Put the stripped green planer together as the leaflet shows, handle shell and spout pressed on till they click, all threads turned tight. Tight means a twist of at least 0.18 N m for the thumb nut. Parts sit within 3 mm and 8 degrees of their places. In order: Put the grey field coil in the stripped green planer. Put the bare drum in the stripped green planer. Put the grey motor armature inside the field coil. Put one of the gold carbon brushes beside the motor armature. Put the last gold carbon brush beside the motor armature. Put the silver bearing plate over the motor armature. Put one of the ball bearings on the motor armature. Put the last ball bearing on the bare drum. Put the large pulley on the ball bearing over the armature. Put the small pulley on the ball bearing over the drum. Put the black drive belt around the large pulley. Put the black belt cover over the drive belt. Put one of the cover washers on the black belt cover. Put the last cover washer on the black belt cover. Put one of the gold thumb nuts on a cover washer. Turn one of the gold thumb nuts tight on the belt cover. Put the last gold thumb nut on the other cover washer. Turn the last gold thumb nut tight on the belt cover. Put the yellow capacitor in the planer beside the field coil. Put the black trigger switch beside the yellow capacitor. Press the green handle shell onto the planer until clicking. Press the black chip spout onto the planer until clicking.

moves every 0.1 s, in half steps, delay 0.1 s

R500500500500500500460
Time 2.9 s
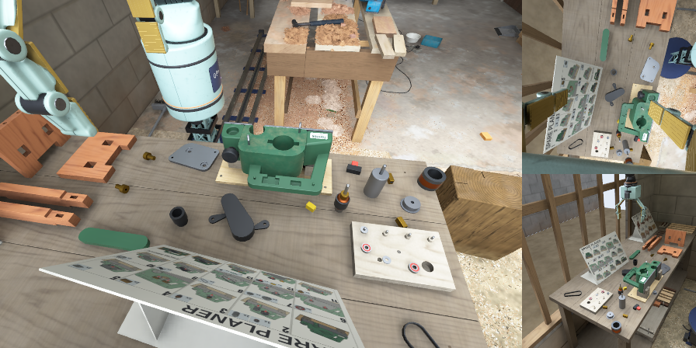C551 R457542322500600500516500599176e435421432

R504490501500498500460
R511476503500496500460
R536480508500490500460
R565498514500484500460
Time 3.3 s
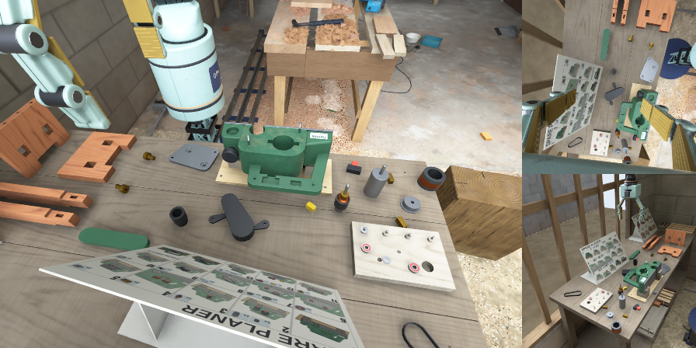C551 R460539323500600500512500599135e436421434

R592520520500478500460
R604528525500472500460
R610530525500468500467
R612532524500464500500
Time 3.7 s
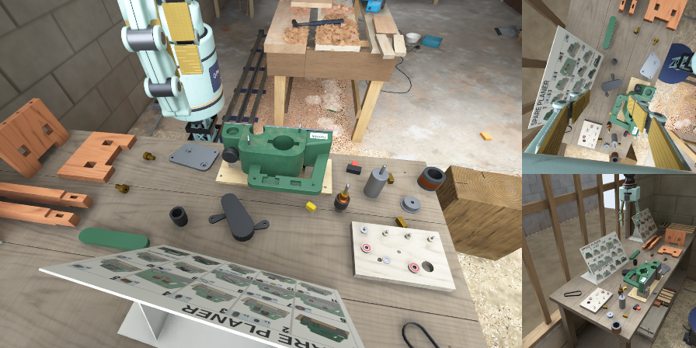C551 R480544327499600500494500600077e446422434

R612532524499462498500
R611532527501460498500
R612530524501460496500
R612532524501458496500
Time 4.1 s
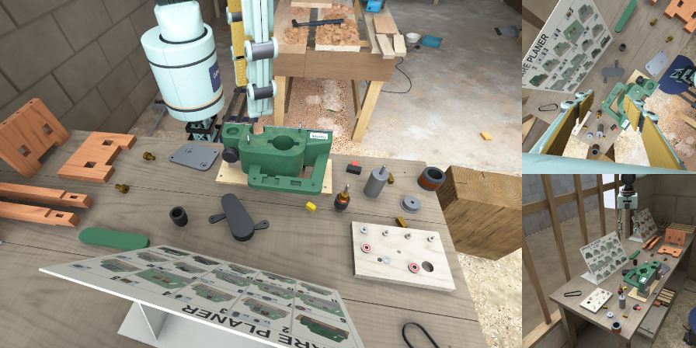C551 R500549332498600500470499595073e455424434

R610530525499456496500
R611532527499456498500
R610532525499456498500
R610532523501454496500
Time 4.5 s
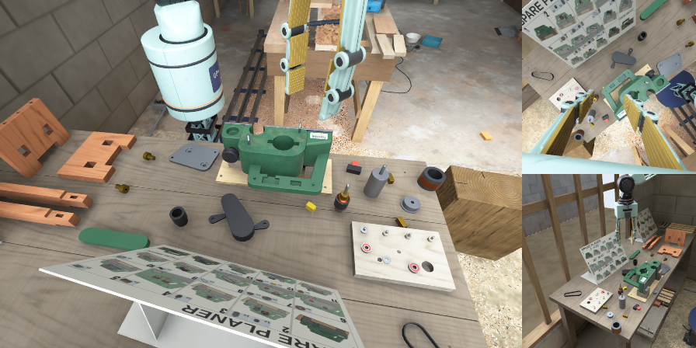C551 R523556337498600500442499581073e467429433

R610530525501454496500
R612532524501456496500
R611532527499456496500
R610532525499456496500
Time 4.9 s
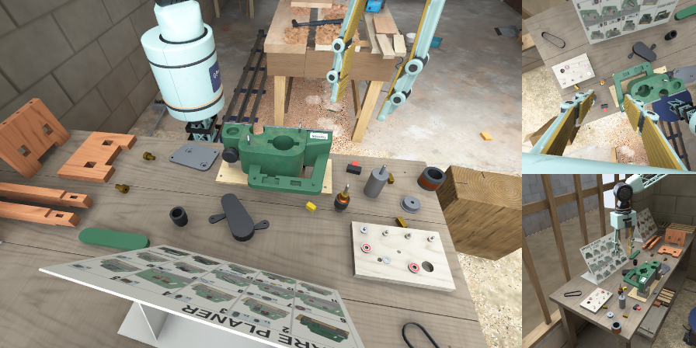C551 R545562342499600500419499559073e480435432

R610532525499456496500
R611532522499456498500
R610532525501458498500
R612532524501460496500
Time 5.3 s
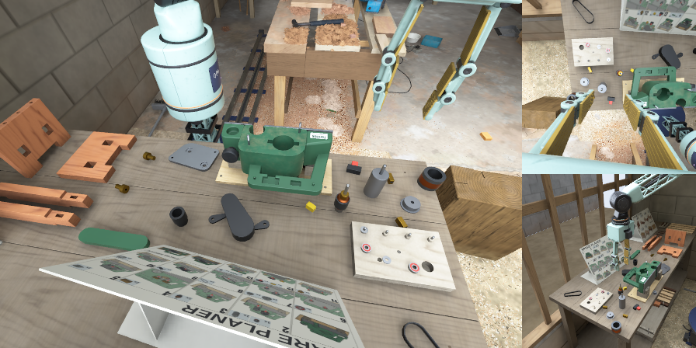C551 R571569348498600500404498527073e498447431

R612532524499462496500
R612532524499462496500
R610532523499464496500
R610534523499468496500
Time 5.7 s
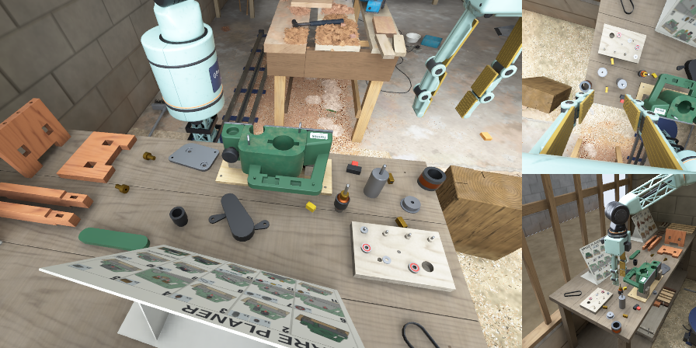C551 R591575353498600500400498503073e509456431

R603534523499472496500
R587536519499478496500
R558538512501484496500
R530538503501490496500
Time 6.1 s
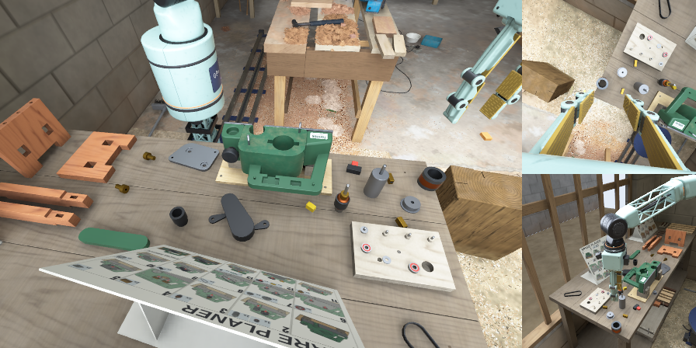C551 R610582358498600500401498484073e523470432

R510526499
R502510499
hold
hold
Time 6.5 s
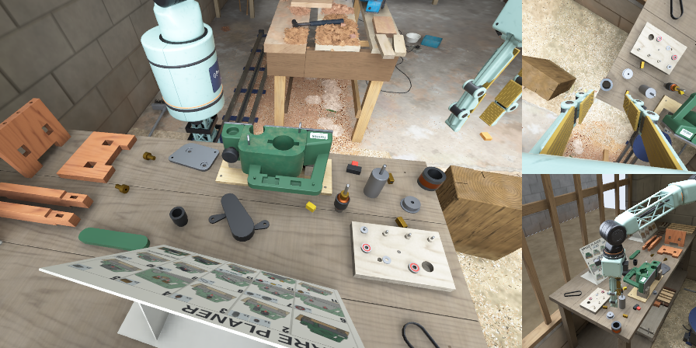C551 R613587358499600500402499481073e525474431

hold
R500506500
R500516500e498510501
R500530500e498526501
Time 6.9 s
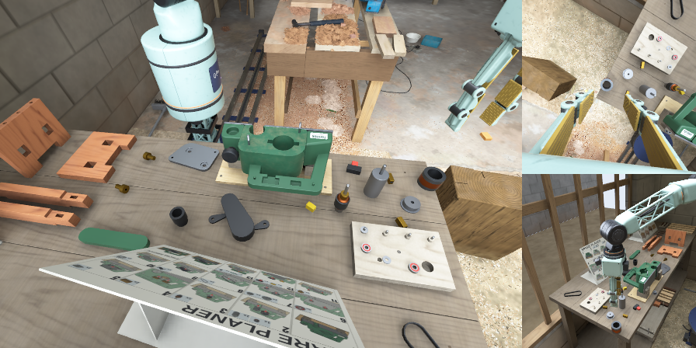C551 R613588358500600500402500481073e525474431

R498544501e498540501
R500554500e500546500
R500550500e500544500
R500540500e501540502
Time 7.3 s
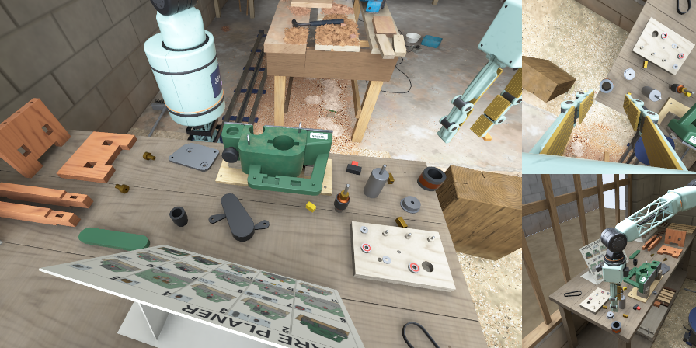C551 R613598358500600500402500481073e525483431

R500536500e499538502
R500538500e499538502
R500544500e500542500
R500542500e500542500
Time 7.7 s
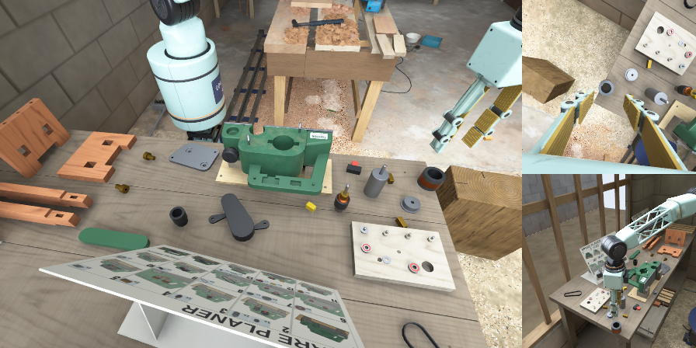C551 R613605358500600500402500481073e525489431

R500538500e498540501
R500540500e500540500
R500540500e500540500
R502540499e500538500
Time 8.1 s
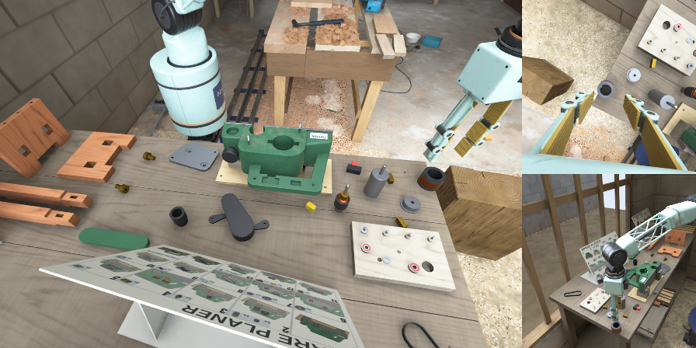C551 R612613358500600500402500481073e525497431

R500534500e499536502
R500524500e497534503
R500512500e497522503
hold
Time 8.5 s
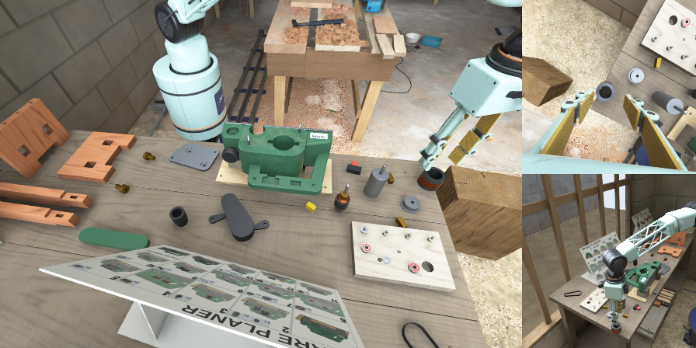C551 R613619358500600500402500481073e525506431

hold
hold
hold
R504514499
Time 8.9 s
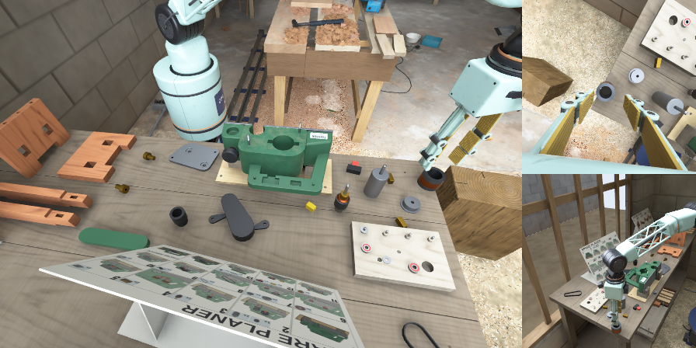C551 R613619358500600500402500481073e525505431

R510528499
R514546498
R512550498
R508544498
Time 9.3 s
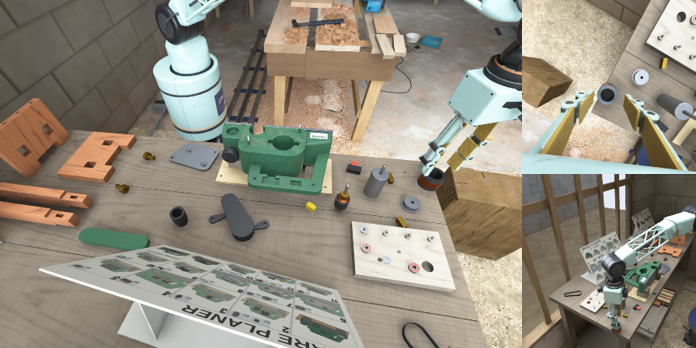C551 R615625358500600501402500481073e527509430

R504534499
R502516499498500499500
hold
hold
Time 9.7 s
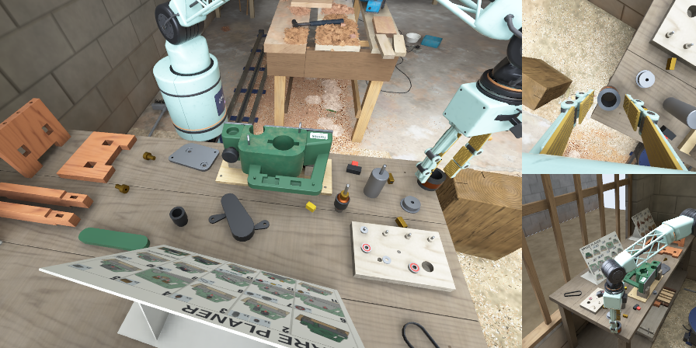C551 R615631357500600500402500481073e528513429

hold
R500500500500500500460
R500500500500500500460
R500500500500500500460
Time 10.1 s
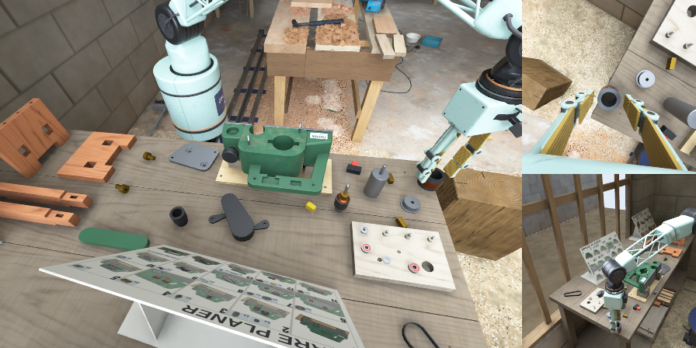C551 R615631357500600500402500481071e528512429

R500500500500500500460
R500500500500500500460
R500500500500500500490
R500496500500500500490
